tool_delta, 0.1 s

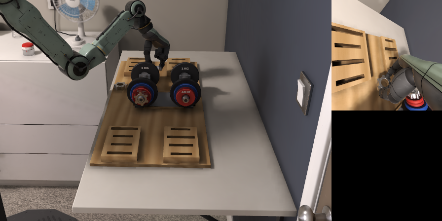R -40 669 1619, -1 91 -41, 79 26 56, 21, tips 20 28 148, 21 82 150, 8 54 75, -14 52 67. Base. Camera 738, 0 48 88, 100 -1 0

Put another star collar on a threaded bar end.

R499495499507486508485t503528492i504473491m500499500r500499500 B500500500
